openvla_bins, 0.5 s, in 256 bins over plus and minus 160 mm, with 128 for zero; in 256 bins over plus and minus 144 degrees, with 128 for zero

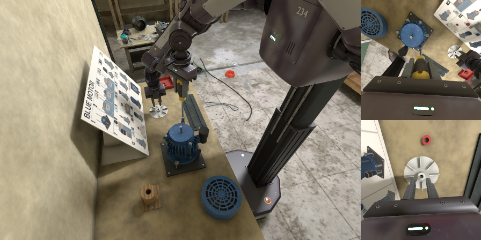R -136 -94 1097, 3 67 75, 97 -19 14, 26. L 2 -107 710, 1 67 74, -68 -54 50, 33. Base. Camera 821, -3 -66 -75

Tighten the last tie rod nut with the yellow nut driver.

128 128 128 128 128 128 60 127 127 128 128 136 137 0 128 128 128
